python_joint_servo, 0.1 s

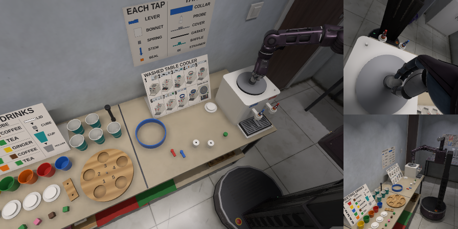R joints 100 14 -118 66 125 -76 -111, 539 -47 296, 34 -16 -93, -83 41 -38, 16, tips 13 24 105, 20 52 106, 5 53 106, -8 33 55, -18 33 50. Torso joints 782. Base. Camera 108 670 988, 47 -24 -85, -42 -91 2
arm.servo_j([1.743, 0.238, -2.057, 1.155, 2.177, -1.327, -1.938])
arm.gripper.move(0.016)
arm.move_thumb(0.013, 0.024, 0.105)
arm.move_index(0.020, 0.052, 0.106)
arm.move_middle(0.005, 0.053, 0.106)
arm.move_ring(-0.008, 0.033, 0.055)
arm.move_little(-0.018, 0.033, 0.050)
torso.move(0.782)
base.move(0.000, 0.000, 0.000)

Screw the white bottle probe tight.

arm.servo_j([1.744, 0.249, -2.060, 1.159, 2.191, -1.280, -1.764])
arm.gripper.move(0.000)
arm.move_thumb(0.014, 0.039, 0.100)
arm.move_index(0.019, 0.045, 0.103)
arm.move_middle(0.004, 0.047, 0.103)
arm.move_ring(-0.008, 0.033, 0.053)
arm.move_little(-0.018, 0.033, 0.048)
